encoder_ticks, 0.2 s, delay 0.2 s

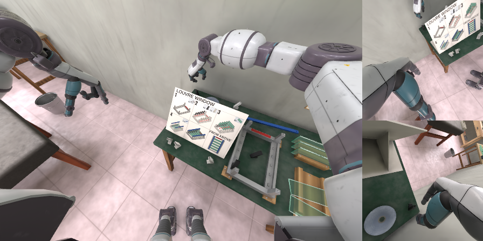R joints 94 29 -97 72 86 -59 -52, 846 -127 207, 31 -41 -86, 7 91 -41, 19, tips 21 31 153, 23 85 155, 9 54 93. L joints 48 75 -26 128 85 -96 16, 445 371 365, -37 20 -91, -80 43 42, 85, tips 22 14 152, 22 -130 153, 9 -54 93. Torso joints 558. Base. Head 0 54. Camera 115 0 728, 58 0 -81, 0 -100 0
3121,2376,949,2862,3030,1379,1455,19,21,31,153,23,85,155,9,54,93,2595,2906,1747,3501,3018,959,2232,85,22,14,152,22,-130,153,9,-54,93,558,0,0,2048,2049,2668

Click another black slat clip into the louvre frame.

3058,2351,983,2784,3092,1388,1160,19,21,31,153,23,85,155,9,54,93,2594,2905,1746,3500,3018,960,2232,85,21,14,152,21,-129,152,8,-55,93,558,0,0,2048,2049,2668
